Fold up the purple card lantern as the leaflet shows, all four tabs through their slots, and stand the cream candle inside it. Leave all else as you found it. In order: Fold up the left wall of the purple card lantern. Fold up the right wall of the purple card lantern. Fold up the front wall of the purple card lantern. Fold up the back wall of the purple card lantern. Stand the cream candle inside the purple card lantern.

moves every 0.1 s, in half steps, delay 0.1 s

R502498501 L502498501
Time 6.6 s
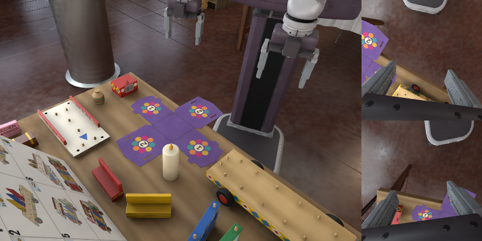C543 R507601459501600501593500462094e521477473 L567594392500600499592500462094e598484425

B500498504
B501492514
B503484527
B505476540
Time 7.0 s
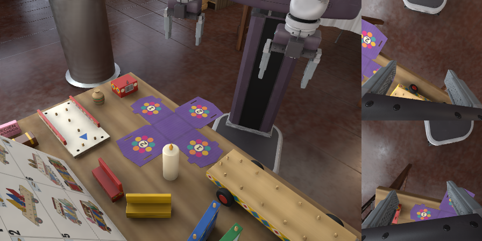C543 R507601457501600501594500465094e521477472 L569594391500600500594500465094e598484425

B506469551
B507464561
B508460569
B509457573
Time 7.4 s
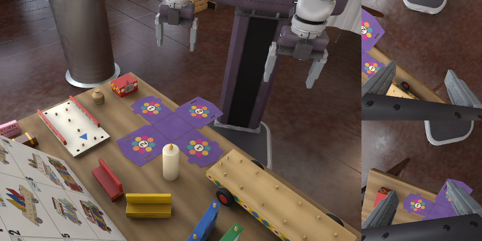C543 R501601444501600501598500480094e513477463 L572594390500600499598500480094e596484428

B510456575
B510456575
B509458572
B508461566
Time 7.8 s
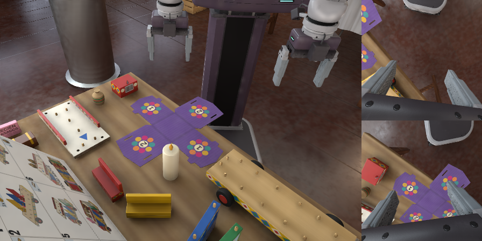C543 R496601426500600501600499503094e504477447 L578594389500600499600500502094e593484431

B507466557
B505473547
B504480535
B502487522
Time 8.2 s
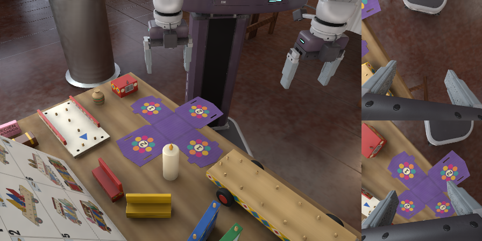C543 R496601412500600501598499519094e500477433 L582594389500600500598500518094e591484433

hold
hold
hold
hold
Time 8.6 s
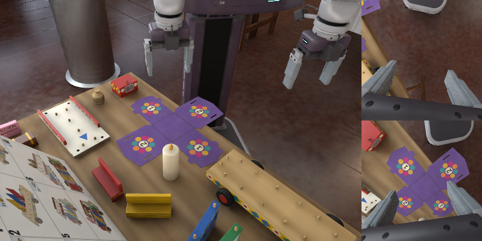C543 R496601410500600501598500521094e500477430 L583594389500600499598500521094e590484434

hold
hold
hold
hold
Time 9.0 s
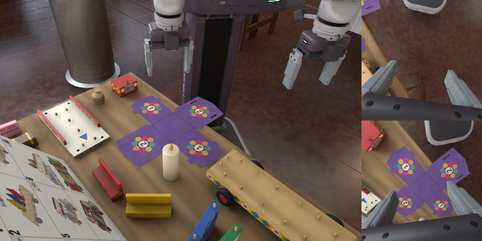C543 R496601410500600501598499521094e500477430 L583594389500600500598500521094e590484433

R489500512500496500460 L467504509492512502460
R474504520500490500460 L431512514483524505460
R462508527500486500460 L413514517479530506460
R457510531501484502460 L409514518479532506460
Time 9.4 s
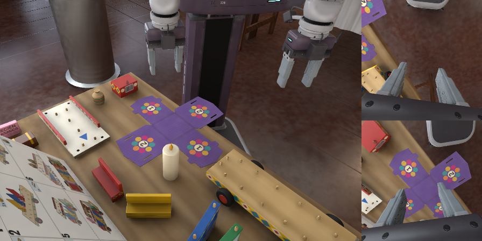C543 R491602413501600501596499527052e496478431 L571596390497599490600504506049e584483436

R457512533501482502460 L410516520479532508460
R459516532501482502478 L412516519479532508481
R461520532501482502500 L410516520479532508500
R463526529501482502500 L407514518479532508500
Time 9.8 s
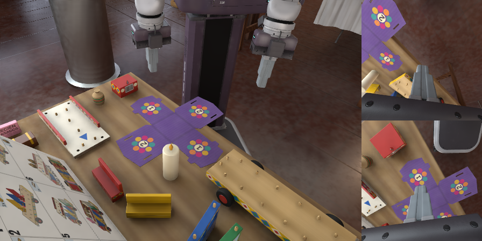C543 R482606420500600502592499540000e488480431 L552600394489597477598507482000e574485440

R464530527501482502500 L406514519477532509500
R468534526501482502500 L408516520478532510500
R471538521501482504500 L411524523480532510500e449524504
R474540520501482504500 L417532522479532508500
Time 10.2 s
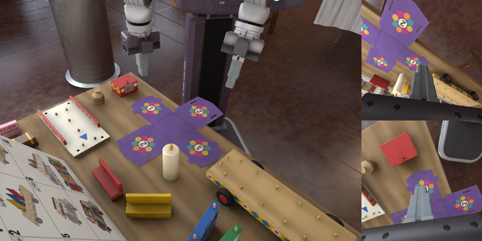C543 R476613424500600502586499550000e482485432 L534604396478592467592508461000e567488442

R476540517501484502500 L426544517477532509500
R478540517501484502500 L434556515477532509500
R481538514501486502500 L440566515480534510500
R485530513501488502500 L448570513480534510500
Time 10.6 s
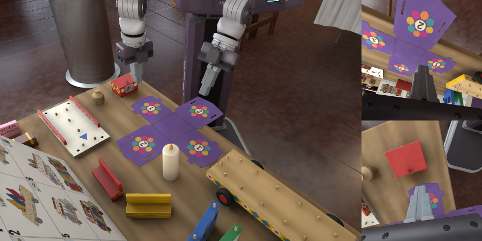C543 R471623428499600502579499561000e479495435 L518614400465585460580505440000e556498441

R488522510501490502500 L456562513482528509500
R492518509501492502500 L466550512485522506500
R495510505 L481528507491514505500
hold
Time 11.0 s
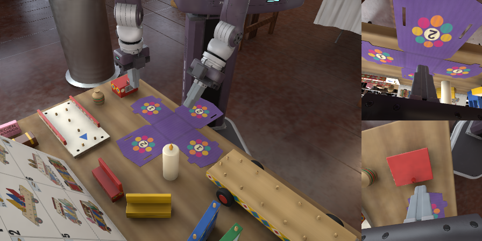C543 R468628430498600503575499566000e477502437 L509627402453578459566500425000e550515440

hold
hold
hold
hold
R503496503
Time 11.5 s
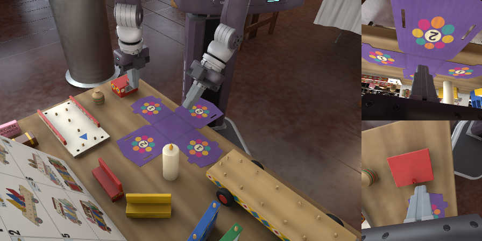C543 R468628430498600503575500566000e477502437 L509627402452578459566501425000e550515440

L503498503
hold
hold
hold
R504526499 L492516488495500504500
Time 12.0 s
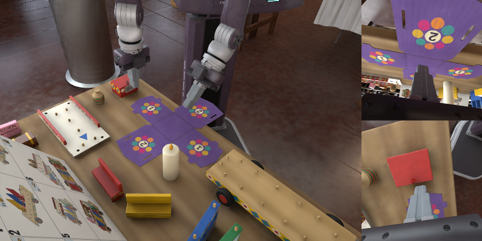C543 R468628430498600503575500566000e477501437 L509627402452578459566501425000e550515440

R507550496 L487532477492502509500
R505546496 L491532484
R502526499 L498522494
R503512503 L502512501
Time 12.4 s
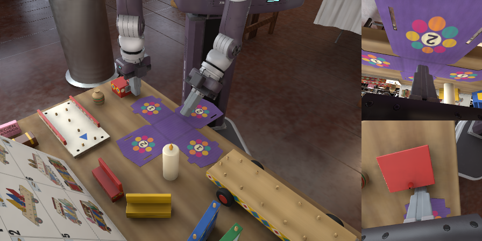C543 R469635429498600503575499566000e477509436 L507632399449575457565500424000e549522438

R503508503 L503508503
R501508502 L501506502
R500508500 L500508500
hold
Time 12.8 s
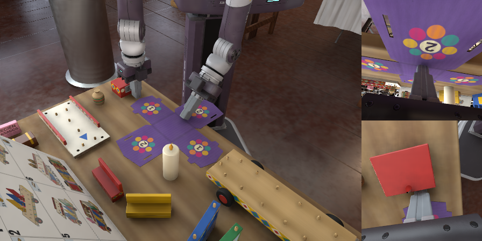C543 R469638429498600503575500566000e478512436 L507635399449574456565500424000e549525438

hold
R501506496
R504504491
R505502488
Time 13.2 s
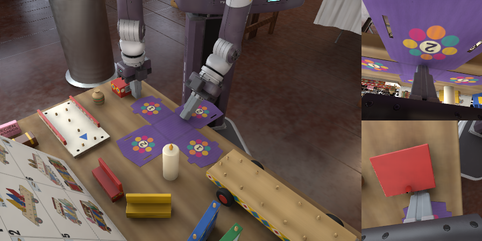C543 R469638429498600503575499566000e477512436 L507635399449574456565500424000e549525438

R507502488
R506500492
R505498496498498501500
R506494498
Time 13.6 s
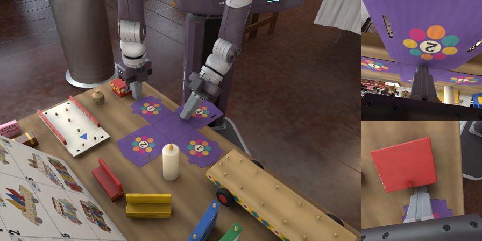C543 R470638427498600503575500566000e478512435 L507635398449574456565500424000e549525438

R506486498 L501506504500500500500
R507474496
R508462491
R511450488499500498500
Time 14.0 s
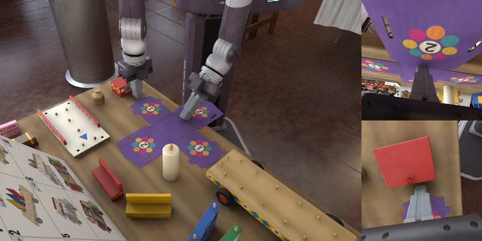C543 R470634427497600502575500567000e480507435 L507635398449574456566500424000e549525438

R516440485497500497500
R524434474492500500500
R534432465487500506500
R544436456488500510500
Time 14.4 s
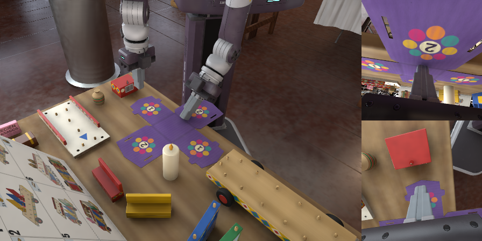C543 R473623423497600499575502567000e482496434 L507635398449574456566500424000e549525438

R550442450491500507500
R556454440495500504500
R562468432
R565482429
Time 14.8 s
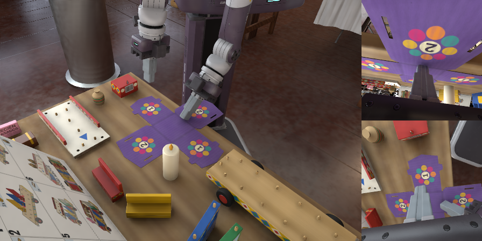C543 R483610412491599493574512566000e496488439 L507635398449574455566500425000e549526438

R567496429
R564512434
R561522437
R566520431 L496506509
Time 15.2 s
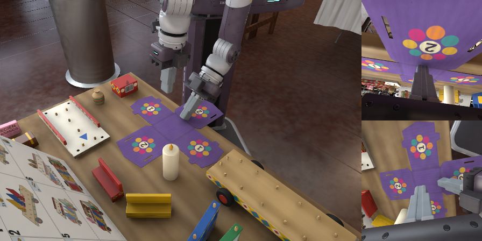C543 R496609397490599493574512566000e504490432 L507635398449574456566500424000e549525438

R572512423 L492506517
R577510422497500497500 L490506522
R579512421 L486508525
R577522422496500495500 L487508527
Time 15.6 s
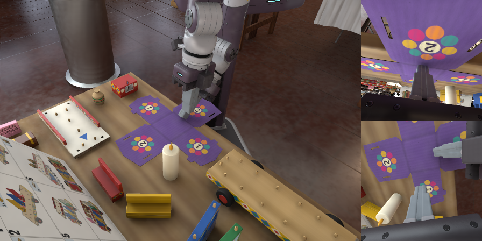C543 R511613381491599493574512566000e512497422 L506635400449574455566500425000e548525439

R573536427 L487506527
R558558440498500492500 L488508524
R542576457501498489500 L491508519
R524574474504498486500 L495506512
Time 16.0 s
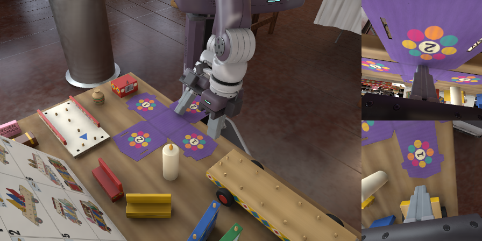C543 R526622366494600493575510566000e520510412 L503635405449573455566500425000e545525442

R511560488506500486500
R503540497504500491500
R501526502 L500506506
R499516502
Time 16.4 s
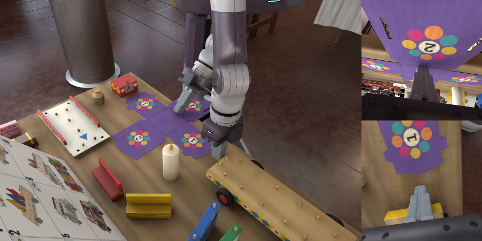C543 R529635362502600498575500566000e520523406 L502635405449574455566500425000e544525443

R500510500
R501508502
R501508502
hold
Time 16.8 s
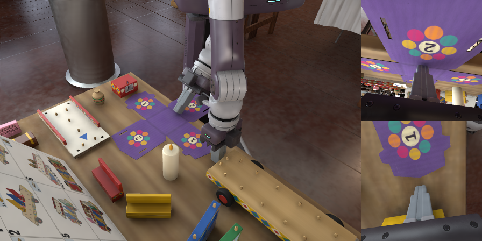C543 R529638362502600497575500566000e520525405 L502635405449574455566500425000e544525443

hold
hold
R497504511500496500500
R495504520500492500500
R491504526
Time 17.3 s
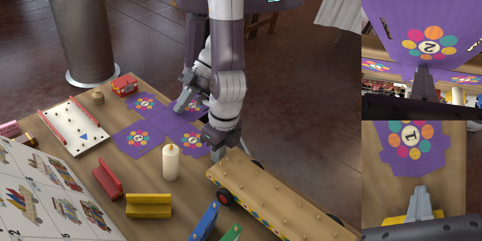C543 R529638362502600497574501567000e520525406 L502635406449574456566500425000e544525443

R488504524
R490502517
R491502513
hold
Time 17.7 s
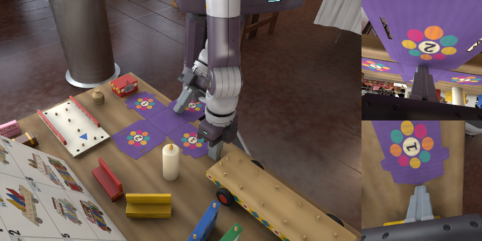C543 R527638366503600497573500569000e519523407 L502635406449574456566500424000e544525443

R495498505
R496494507
R496486507
R495474510
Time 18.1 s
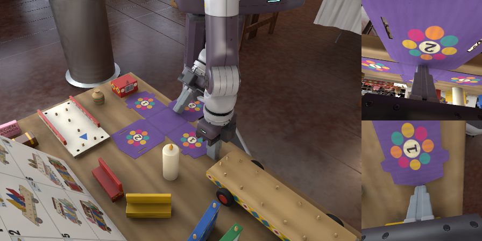C543 R526637366503600497573500569000e518522407 L502635406449574456565500424000e544525443

R495468512
R497476505
hold
hold
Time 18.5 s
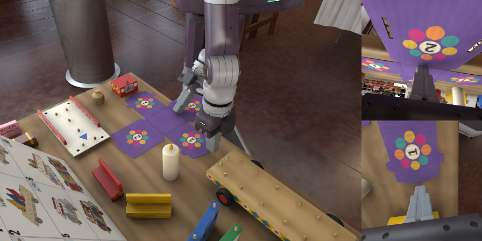C543 R525632367502600497573500569000e518518408 L502635406449574456565500424000e544525443

hold
R504506493500502500500
R508514485500504500500
R507518488
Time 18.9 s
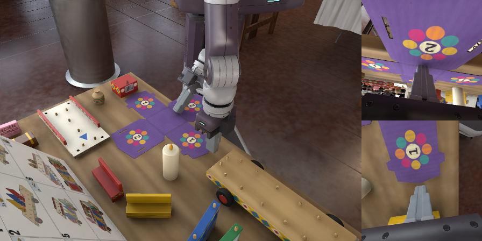C543 R526633367502600497573500568000e518519408 L502635406449574456565500424000e544525443

R503516497
R502514501
R502510501
R502506499
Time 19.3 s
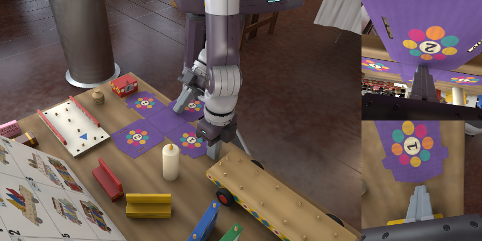C543 R526637365502600498574500568000e518523406 L502635406449574456565500424000e544525443

R501504502
R497502505
R496500507
R494500508
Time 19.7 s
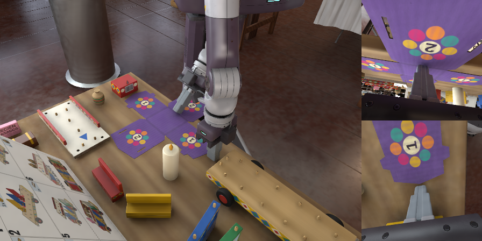C543 R526638365502600497574500568000e518524406 L502635406449574456565500424000e544525443

R495500505
R497500505
hold
hold
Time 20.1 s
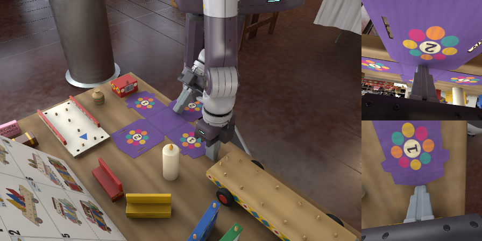C543 R526638366503600497574500568000e518523406 L502635406449574456565500424000e544525443

hold
R498498507
hold
R498498507
R498498507
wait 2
R498494507
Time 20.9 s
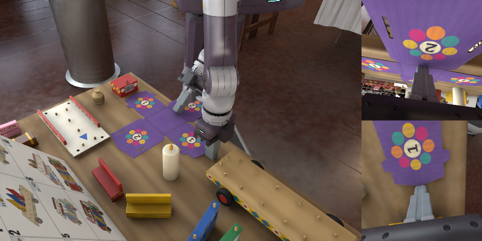C543 R525637366503600496574500568000e518523407 L502635406449574456565500424000e544525443

R496490509
R496484509
R497480511
R494472514
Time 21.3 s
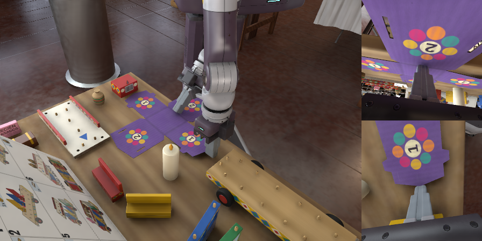C543 R525635366503600496574501568000e518521407 L502635406449574456565500424000e544525443

R492466517
R489460520505500503500
R486460523
R490476517505500503500
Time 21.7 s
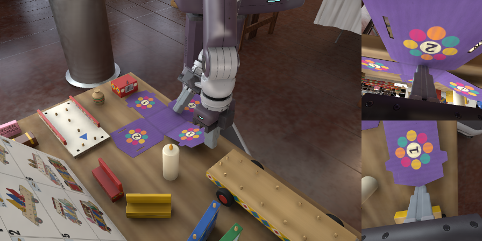C543 R524627367502600497574501568000e517514409 L502635406449574456565500424000e544525443

R495494512
R498502509
hold
R496496509
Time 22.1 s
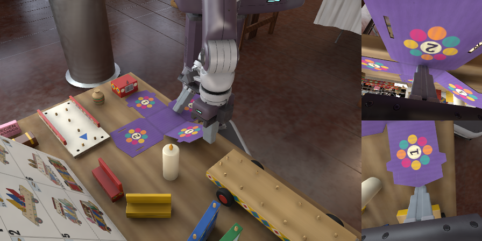C543 R523625368501600498574500568000e516511410 L502635406448574456565501424000e544525443

R486472523502500501500
R471446537505500503500
R458440549
R451444556
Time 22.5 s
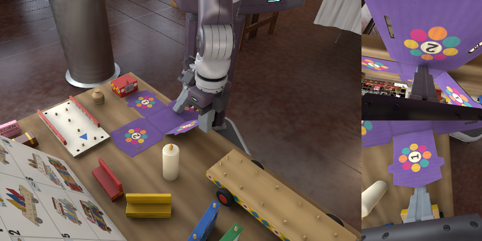C543 R519617373501600499574500568000e514505413 L502635406448574456565501424000e544525443

R445454562
R440464567
R437480572
R435496573
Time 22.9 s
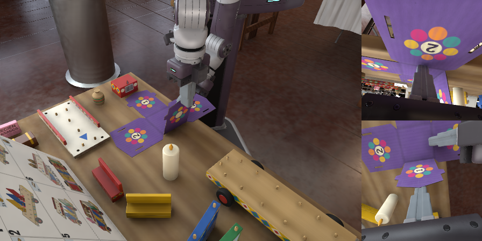C543 R506608387501600499574500568000e508493423 L502635406449574456565500424000e544525443

R438512568
R442522567 L506506500
R439520570 L511506495
R433514578501502504500 L517506487
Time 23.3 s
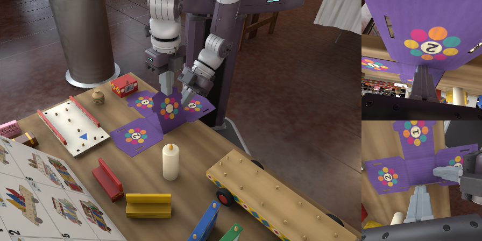C543 R491612403501600500574499568000e497490430 L502635405449574456565500424000e545525443

R434512581e459498537 L522506481
R437516585503502503500e459504537 L525506478
R442528581504504505500 L526506476
R449544575504504505500 L524506476
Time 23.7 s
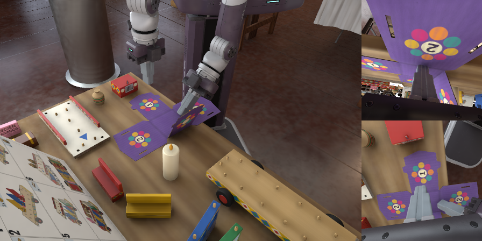C543 R479615418500600500575500566000e490491436 L506635402449574456565500424000e547525440

R462562557503504503500 L521508479
R474574539503504503500 L516508485
R485564519 L512506490
R492548509501502504500
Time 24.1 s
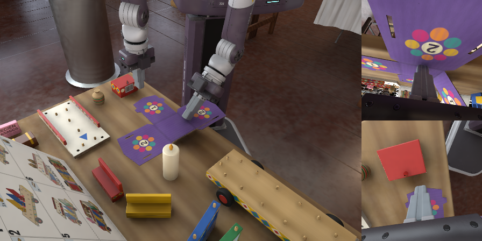C543 R472631429499600502577499564000e480505438 L509635398449574456565500424000e551525437

R499534502
R500524500e497526497
R500516500
R500510500
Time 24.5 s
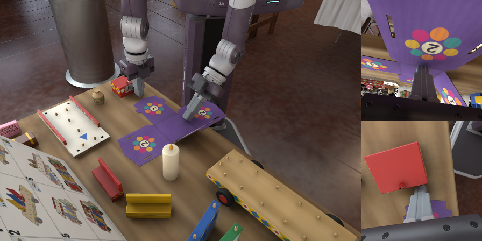C543 R471637430498600502577500564000e480510438 L509635398449574456565500424000e551525437

R502508499
R502508499
hold
hold
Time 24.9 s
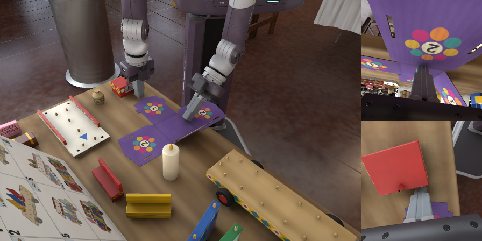C543 R471638429498600502577500564000e480512438 L509635398449574456565500424000e551525436

R506504498
R511502495502502499500
R512502492
R510502493
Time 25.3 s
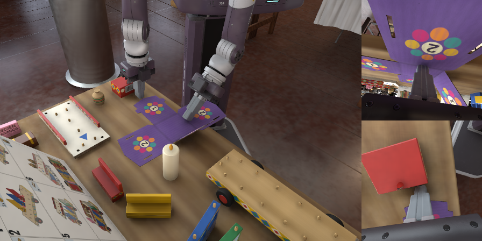C543 R472638429498600503578500563000e481512437 L509635398449574456565500424000e551525436

R509500493
hold
R505500496
R505498496
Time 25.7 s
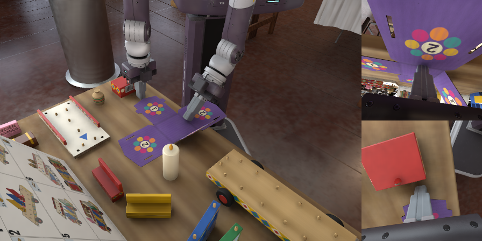C543 R473638428498600503578500563000e482512437 L510635397449574456566500425000e551525436

R505494496
R505488496
R503482497
R504478499
